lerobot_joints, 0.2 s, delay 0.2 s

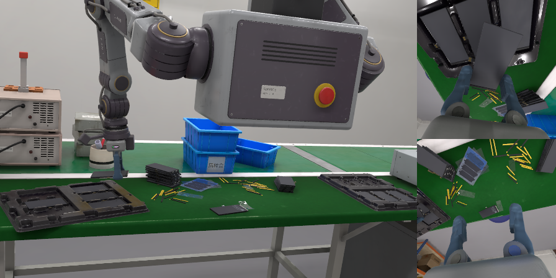R joints 137 0 44 104 35 -36 12, 364 -52 238, 0 0 -100, 0 -100 0, 72. L joints 120 22 6 111 11 -10 59, 339 258 75, -2 -11 -99, 97 -23 1, 46. Torso joints 491. Base. Camera -827 439 439, 92 -34 -21, -32 -94 10
{"right_j1.pos": 137.1, "right_j2.pos": -0.2, "right_j3.pos": 43.6, "right_j4.pos": 104.3, "right_j5.pos": 35.2, "right_j6.pos": -35.9, "right_j7.pos": 12.4, "right_grip.pos": 100, "left_j1.pos": 120.1, "left_j2.pos": 22.1, "left_j3.pos": 5.9, "left_j4.pos": 111.4, "left_j5.pos": 10.5, "left_j6.pos": -10.1, "left_j7.pos": 59.0, "left_grip.pos": 64, "t1.pos": 491.4, "forward.pos": 0.0, "left.pos": 0.0, "turn_left.pos": 0.0}

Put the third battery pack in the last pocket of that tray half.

{"right_j1.pos": 137.1, "right_j2.pos": -0.3, "right_j3.pos": 43.6, "right_j4.pos": 104.3, "right_j5.pos": 35.3, "right_j6.pos": -36.0, "right_j7.pos": 12.4, "right_grip.pos": 100, "left_j1.pos": 131.9, "left_j2.pos": 46.1, "left_j3.pos": -17.8, "left_j4.pos": 117.9, "left_j5.pos": 4.3, "left_j6.pos": -7.4, "left_j7.pos": 52.6, "left_grip.pos": 50, "t1.pos": 491.4, "forward.pos": 0.0, "left.pos": 0.0, "turn_left.pos": 0.0}
